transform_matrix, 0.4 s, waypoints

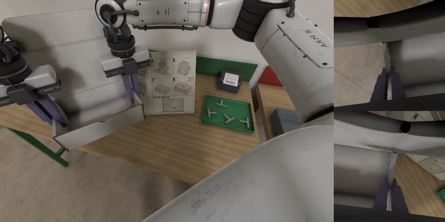R 513 -122 216, -1 0 -100, 0 -100 0, 9. L 516 113 220, 0 0 -100, 0 -100 0, 9. Base. Head -30 48. Camera 138 -39 554, 58 -33 -74, -50 -87 0
right matrix: 1.000 0.001 -0.005 0.513 0.001 -1.000 0.003 -0.122 -0.005 -0.003 -1.000 0.216; gripper: 0.009
left matrix: 1.000 -0.002 -0.003 0.516 -0.002 -1.000 0.002 0.113 -0.003 -0.002 -1.000 0.220; gripper: 0.009
base: 0.000 0.000 0.000
head: -0.523 0.839

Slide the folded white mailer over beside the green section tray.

right matrix: 0.961 -0.275 0.000 0.417 -0.275 -0.961 0.006 -0.244 -0.002 -0.006 -1.000 0.180; gripper: 0.007
left matrix: 0.960 -0.281 -0.003 0.486 -0.281 -0.960 0.002 -0.019 -0.003 -0.001 -1.000 0.182; gripper: 0.006
head: -0.521 0.838
